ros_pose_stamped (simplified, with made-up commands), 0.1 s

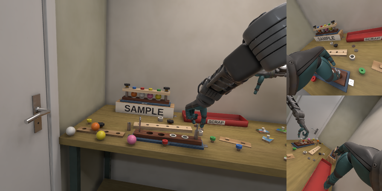R 355 -263 1097, 38 32 -87, 67 55 50, 96, tips 15 -12 123, 21 106 124, 4 106 125, -13 107 122. L 430 202 966, -5 -25 -97, -95 32 -3, 17, tips 15 -24 124, 15 -69 125, 6 -43 74, -10 -40 66. Base. Camera 85 999 1263, 63 -75 -22, -76 -65 6
right_pose: {position: {x: 0.3554, y: -0.2629, z: 1.0975}, orientation: {x: 0.413, y: 0.874, z: 0.234, w: 0.105}}
right_gripper: {position: 0.0960}
right_thumb: {thumb_x: 0.0149, thumb_y: -0.0120, thumb_z: 0.1231}
right_index: {index_x: 0.0211, index_y: 0.1057, index_z: 0.1242}
right_middle: {middle_x: 0.0039, middle_y: 0.1063, middle_z: 0.1253}
right_ring: {ring_x: -0.0125, ring_y: 0.1067, ring_z: 0.1216}
left_pose: {position: {x: 0.4297, y: 0.2016, z: 0.9663}, orientation: {x: 0.575, y: -0.808, z: 0.085, w: 0.094}}
left_gripper: {position: 0.0171}
left_thumb: {thumb_x: 0.0152, thumb_y: -0.0241, thumb_z: 0.1241}
left_index: {index_x: 0.0149, index_y: -0.0690, index_z: 0.1252}
left_middle: {middle_x: 0.0065, middle_y: -0.0433, middle_z: 0.0739}
left_ring: {ring_x: -0.0099, ring_y: -0.0403, ring_z: 0.0656}
base: {forward: 0.0000, left: 0.0000, turn_left: 0.000}

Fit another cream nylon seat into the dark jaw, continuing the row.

left_pose: {position: {x: 0.4296, y: 0.2012, z: 1.0037}, orientation: {x: 0.574, y: -0.809, z: 0.085, w: 0.095}}
left_gripper: {position: 0.0168}
left_thumb: {thumb_x: 0.0156, thumb_y: -0.0238, thumb_z: 0.1241}
left_index: {index_x: 0.0147, index_y: -0.0686, index_z: 0.1252}
left_middle: {middle_x: 0.0064, middle_y: -0.0438, middle_z: 0.0738}
left_ring: {ring_x: -0.0099, ring_y: -0.0402, ring_z: 0.0655}
base: {forward: 0.0001, left: 0.0001, turn_left: 0.000}
